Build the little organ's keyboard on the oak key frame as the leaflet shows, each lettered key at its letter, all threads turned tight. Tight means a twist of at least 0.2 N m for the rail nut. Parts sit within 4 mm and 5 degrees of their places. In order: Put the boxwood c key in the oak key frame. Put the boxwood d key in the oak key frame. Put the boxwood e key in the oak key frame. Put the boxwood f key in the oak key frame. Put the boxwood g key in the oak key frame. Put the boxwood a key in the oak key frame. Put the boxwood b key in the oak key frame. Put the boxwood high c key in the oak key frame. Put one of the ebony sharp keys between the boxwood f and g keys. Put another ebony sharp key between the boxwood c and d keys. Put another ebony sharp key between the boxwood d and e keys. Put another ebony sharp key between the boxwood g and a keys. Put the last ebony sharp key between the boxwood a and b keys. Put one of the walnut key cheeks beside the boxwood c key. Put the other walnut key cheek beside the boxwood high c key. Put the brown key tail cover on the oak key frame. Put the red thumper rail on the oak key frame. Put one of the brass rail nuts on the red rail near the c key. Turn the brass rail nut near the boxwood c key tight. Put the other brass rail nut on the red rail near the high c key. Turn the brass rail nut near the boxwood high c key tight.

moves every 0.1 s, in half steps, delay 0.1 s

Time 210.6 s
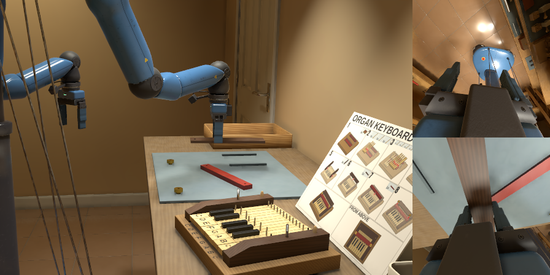C512 R515584628501600501504501400049e461530571 L383580656500600500582500443094e338539592

R530494375497532501500
R531500373498534499500
R530500372498536499500
R530500372498538499500
R531500373499538502500
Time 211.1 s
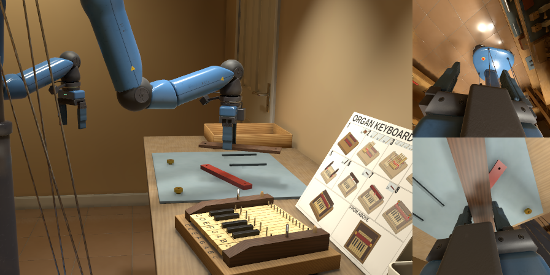C512 R524582594500600501472501404049e456536555 L383580656500600500582500443094e338539592

R530500372499538502500
R530502372498540499500
R531502373498540499500
R531500373498540499500
R531500373498538499500
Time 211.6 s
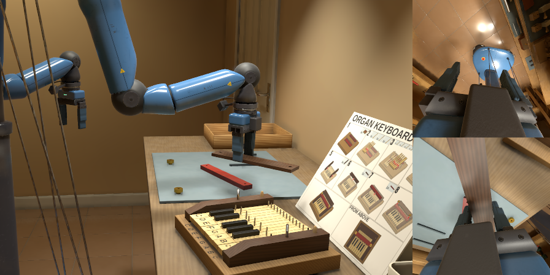C512 R532582559500600501438501421049e454537545 L383580656500600500582500443094e338539592

R532500372497536501500
R531500371497536501500
R530500372498534499500
R530500372498532499500
R530500375498528499500
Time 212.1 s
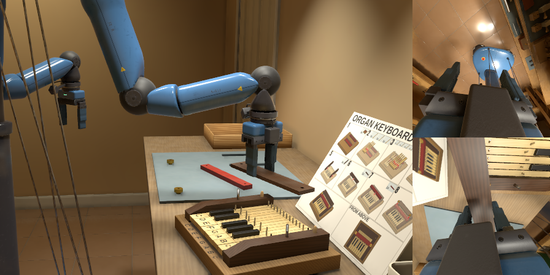C512 R540582524500600501416500446049e461535537 L383580656500600500582500443094e338539592

R528502381498526499500
R524506402498520499500
R518510428498512499500
R509516458497506501500
R503518485
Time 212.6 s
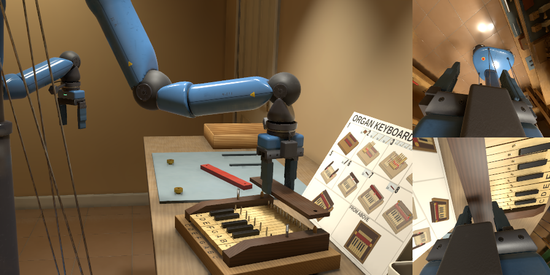C512 R547584498500600501407500463049e471530526 L383580656500600500582500443094e338539592

R501514498
R500510500
hold
hold
hold
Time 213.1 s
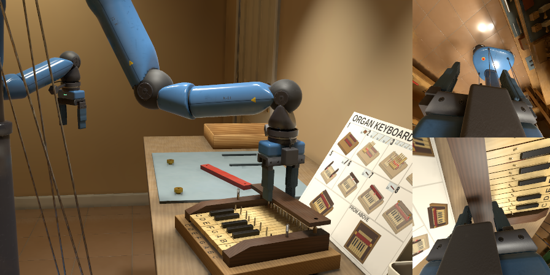C512 R547588497500600500407500463049e472530526 L383580656500600500582500443094e338539592

hold
hold
R500502500
R500506500
R498506499
R497504501
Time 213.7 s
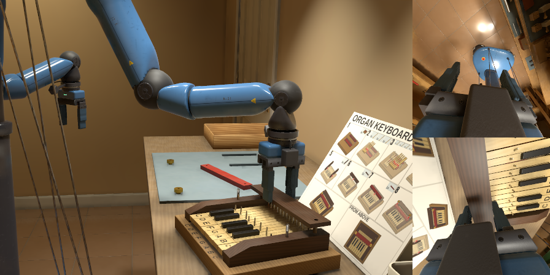C512 R547588497500600500407500463049e472530526 L383580656500600500582500443094e338539592

R497504501
R500506500
R500508500
R500508500
R500506500
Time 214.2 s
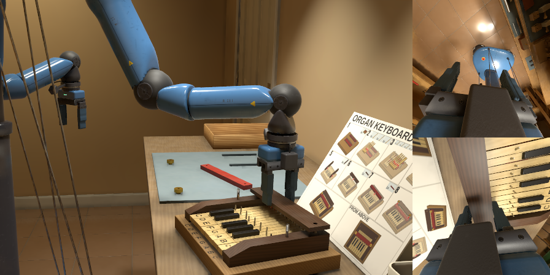C512 R547590497500600500407500463049e472530526 L383580656500600500582500443094e338539592

R500506500
R500508500
R500508500
R500504500
hold
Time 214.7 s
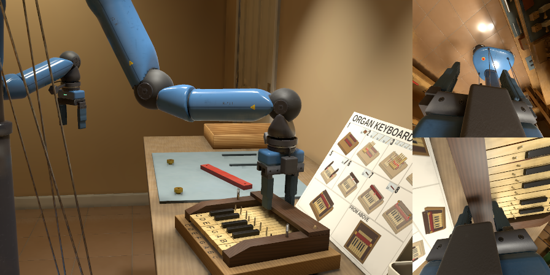C512 R547593497500600500407500463049e472530526 L383580656500600500582500443094e338539592

hold
R500502500500500500510
hold
hold
hold
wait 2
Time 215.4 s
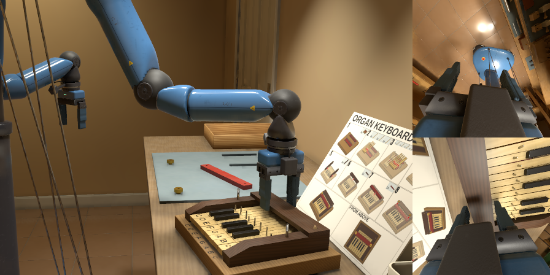C512 R547593497500600500407500463059e472530526 L383580656500600500582500443094e338539592

hold
hold
R498480499
R500464500
R498462506
R495468514
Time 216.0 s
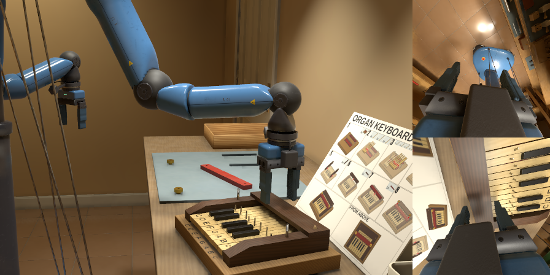C512 R547588497500600500407500463059e472530526 L383580656500600500582500443094e338539592

R488476538
R482484565500500500485
R475492592500498500500
R471494609500496500500
R468498614502494501500
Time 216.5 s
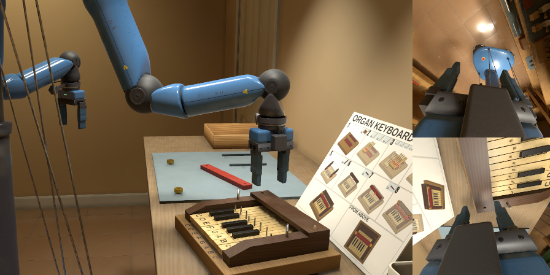C512 R542583515500600499408500462059e466533532 L383580656500600500582500443094e338539592

R467500615502494501500
R468500617502494501500
R468500617502494501500
R468500617502494501500
R468500617503494499500
